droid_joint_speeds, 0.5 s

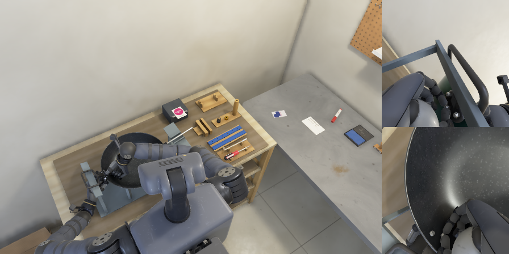R joints 52 11 -64 87 52 -78 144, 529 109 166, 2 85 -53, 25 -52 -82, 0, tips 17 36 105, 19 54 107, 6 43 71, -10 40 64, -21 39 57. L joints 44 39 -95 68 53 61 112, 533 109 165, 0 -93 37, -100 1 0, 0, tips 17 -36 106, 19 -55 107, 7 -44 68, -10 -41 60, -22 -41 55. Torso joints 774. Base. Camera -295 184 1478, 52 -34 -78, -52 -85 2

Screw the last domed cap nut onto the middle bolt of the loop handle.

[0.13, -0.38, 0.42, -1.00, 0.80, -0.61, 0.58, 1.00, 0.002, 0.000, 0.000, 0.000, 0.000, 0.000, 0.000, 0.002, -0.006, 0.000, 0.002, -0.006, -0.001, 0.002, -0.004, 0.00, 0.00, 0.00, 0.01, 0.00, -0.01, -0.01, 1.00, 0.000, 0.000, 0.000, 0.000, 0.000, 0.000, 0.000, 0.000, 0.000, 0.000, 0.000, 0.000, 0.000, 0.000, 0.000, -0.001, 0.000, 0.000, 0.000]
